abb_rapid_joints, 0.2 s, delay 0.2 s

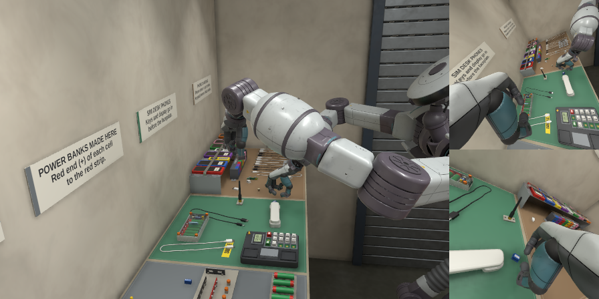R joints 123 50 -107 122 49 -87 107, 687 -202 39, -1 0 -100, 86 -51 0, 9, tips 24 37 133, 26 79 135, 8 54 93. L joints 133 50 -81 82 112 -78 -25, 799 248 383, 0 0 -100, -50 87 0, 10, tips 24 -37 133, 26 -80 136, 9 -55 93. Torso joints 414. Base. Camera 599 1330 773, 20 -93 -31, -98 -20 -4
T_ROB_R: MoveAbsJ [122.6,50.2,-106.8,121.7,48.7,-86.9,107.5], vmax, fine, tool0;
T_ROB_R: g_MoveTo 9.2;
T_ROB_R: Set_thumb [24.1,36.7,132.8];
T_ROB_R: Set_index [26.5,78.7,135.4];
T_ROB_R: Set_middle [7.9,53.9,93.1];
T_ROB_L: MoveAbsJ [133.1,50.2,-80.5,81.9,112.3,-77.7,-25.1], vmax, fine, tool0;
T_ROB_L: g_MoveTo 10.0;
T_ROB_L: Set_thumb [23.8,-36.7,133.3];
T_ROB_L: Set_index [25.9,-79.6,135.6];
T_ROB_L: Set_middle [8.7,-54.7,92.5];
Set_torso [414.1];
Set_base [0.0,0.0,0.0];

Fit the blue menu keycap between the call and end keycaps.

T_ROB_R: MoveAbsJ [120.8,48.2,-106.7,118.1,47.7,-85.8,107.4], vmax, fine, tool0;
T_ROB_R: g_MoveTo 9.1;
T_ROB_R: Set_thumb [24.1,37.2,132.9];
T_ROB_R: Set_index [26.4,78.9,135.5];
T_ROB_R: Set_middle [7.9,54.0,93.2];
T_ROB_L: MoveAbsJ [133.1,50.1,-80.5,81.8,112.3,-77.7,-25.2], vmax, fine, tool0;
T_ROB_L: Set_thumb [23.9,-36.8,133.3];
T_ROB_L: Set_index [25.6,-79.6,135.4];
T_ROB_L: Set_middle [8.7,-54.5,92.4];
Set_base [0.1,0.1,0.0];
